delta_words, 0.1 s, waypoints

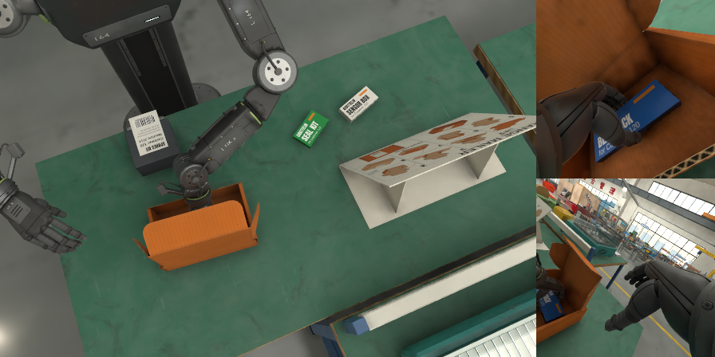R -380 826 167, 43 90 -12, 66 -40 -64, 74, tips 12 -4 105, 18 83 106, 3 83 106, -11 83 103, -23 82 89. L -162 1106 215, -2 100 -3, -29 2 96, 50, tips 12 -9 104, 18 -71 105, 3 -71 105, -11 -71 102, -23 -67 92. Base. Camera 1927, 0 95 30, 100 0 0

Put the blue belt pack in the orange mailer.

R right 1 tipaway 0 close 1t500500500i500500500m500499500r500500500l500501500 L right 1 near 1 close 13t500498500i500501500m500500500r500500500l500500500 B500500500
